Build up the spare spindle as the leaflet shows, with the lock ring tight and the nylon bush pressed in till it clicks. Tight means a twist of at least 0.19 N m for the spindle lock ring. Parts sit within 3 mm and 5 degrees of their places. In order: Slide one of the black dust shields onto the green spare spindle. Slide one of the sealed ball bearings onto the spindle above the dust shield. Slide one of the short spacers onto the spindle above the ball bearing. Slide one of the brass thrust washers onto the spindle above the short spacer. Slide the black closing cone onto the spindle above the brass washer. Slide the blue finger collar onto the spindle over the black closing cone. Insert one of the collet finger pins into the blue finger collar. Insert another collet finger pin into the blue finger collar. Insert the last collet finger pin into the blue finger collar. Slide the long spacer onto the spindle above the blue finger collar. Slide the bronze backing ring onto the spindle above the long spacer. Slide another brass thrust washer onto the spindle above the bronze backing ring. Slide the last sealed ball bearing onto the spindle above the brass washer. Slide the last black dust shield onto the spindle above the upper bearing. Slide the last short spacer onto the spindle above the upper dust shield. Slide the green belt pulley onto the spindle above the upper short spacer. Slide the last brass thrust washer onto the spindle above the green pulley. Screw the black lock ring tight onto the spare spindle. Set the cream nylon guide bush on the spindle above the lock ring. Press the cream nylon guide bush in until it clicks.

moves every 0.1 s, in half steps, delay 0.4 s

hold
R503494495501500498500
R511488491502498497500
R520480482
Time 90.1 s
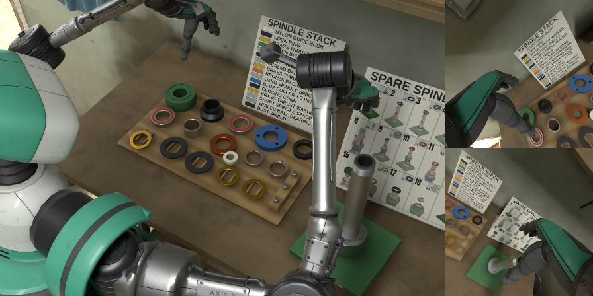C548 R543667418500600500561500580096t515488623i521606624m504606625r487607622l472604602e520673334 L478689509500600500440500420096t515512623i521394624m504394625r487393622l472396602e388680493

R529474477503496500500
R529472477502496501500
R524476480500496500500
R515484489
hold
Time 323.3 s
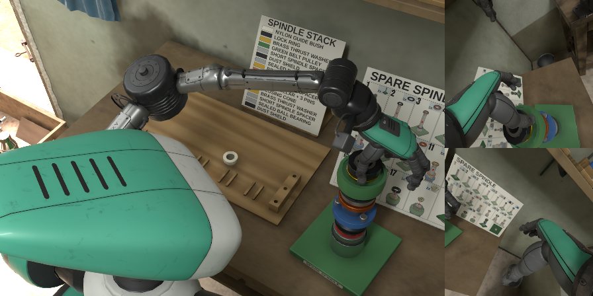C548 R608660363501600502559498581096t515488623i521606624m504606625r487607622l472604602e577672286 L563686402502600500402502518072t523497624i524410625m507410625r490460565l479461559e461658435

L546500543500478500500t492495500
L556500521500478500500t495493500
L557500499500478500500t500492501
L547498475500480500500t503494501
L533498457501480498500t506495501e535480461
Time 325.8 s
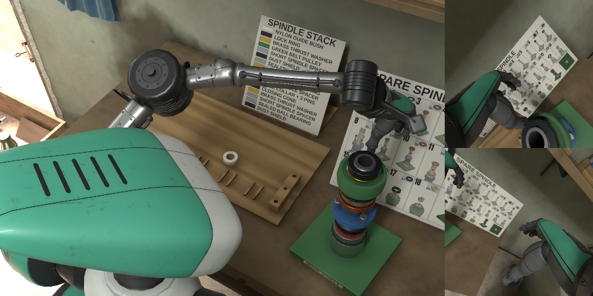C548 R608660364501600501559498581096t515488623i521606624m504606625r487607622l472604602e577672286 L572686421501600501426502433062t510487624i524410625m506410625r490460566l479461560e470649423

L439500493500478500500t497511499
L440498511502482501500t495508499
L461498514500488503500t493503500
Lt492499500
Lt494497500
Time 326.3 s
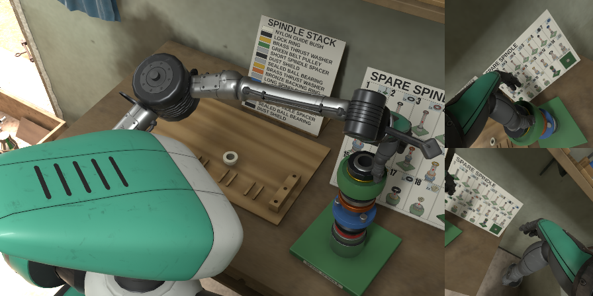C548 R608660363501600502559498581096t515488623i521606624m504606625r487607622l472604602e577672286 L564686411502600501440502420074t522499624i524410625m506410625r490460566l479461560e469647422

Lt497495500
L498500503500500500500
L486500522500494500500t500494501
L477500543500488500500t500494501
L482500559500484500500t499493501
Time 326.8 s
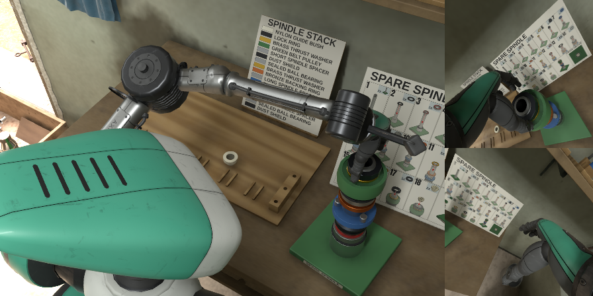C548 R608660363501600501559498581096t515488623i521606624m504606625r487607622l472604602e577672286 L559686412501600501444502417077t514502624i524410625m506410625r490460566l479461560e466646424

L499500560500482500500t500490501
L520500551500482500500t502489501e511502491
L536500538500482500500t505490501
L549500518501482498500t506493501
L551500497501482498500t507497500e557526458
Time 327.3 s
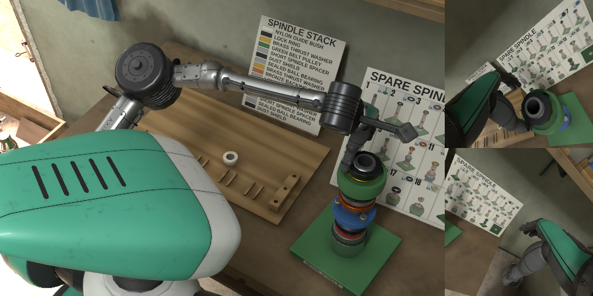C548 R608660363501600502559498581096t515488623i521606624m504606625r487607622l472604602e577672286 L555686422501600501453501412076t510501624i524410625m506410625r490460566l479461560e463647428

L544500477500484500500t507501500
L532502462500484500500t506505500
L516500450501482498500t505508500
L498500444501482498500t502510500
L477500446501484498500t499512500
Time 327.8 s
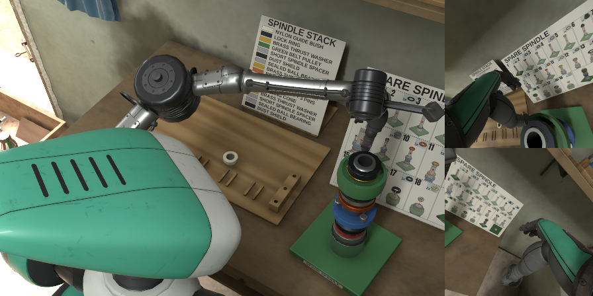C548 R608660364501600501559498581096t515488623i521606624m504606625r487607622l472604602e577672286 L565686426500600501467501406062t514487624i524410625m506410625r490460566l479461560e474650419

L457500457500484500500t496511499e489480502
L445500478500484500500t494509499e477474515
L439500496500484500500t493505499
L442498515499484502500t492501500
L449498527499484502500t493497500
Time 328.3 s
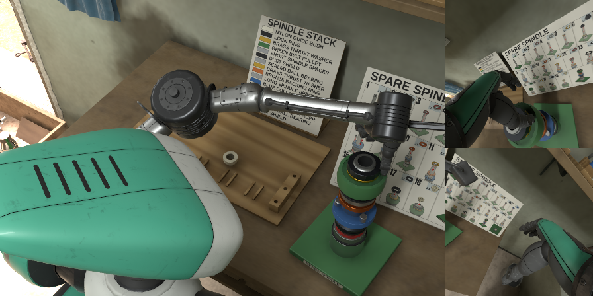C548 R609660363501600502559498581096t515488623i521606624m504606625r487607622l472604602e577672286 L564686414501600501481501402072t522497625i524410625m506410625r490460566l479461560e477649413

L460498521t495495500
L478500499t498494500
L521500471t501495500
L555498454t502497501
L550500462t503499501
